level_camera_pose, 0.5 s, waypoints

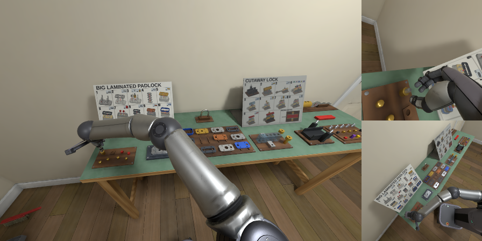R -385 480 375, 0 100 -1, -61 1 79, 16, tips 13 25 104, 20 54 105, 5 54 105, -8 34 55. Base. Head -32 40. Camera 543, 0 64 77, 100 0 0
R404620344500600499439501579016t500500500i500500500m500500500r500500500 B500500500 E500500

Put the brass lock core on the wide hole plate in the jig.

R402626343500600500441500580016r500500499 E501500
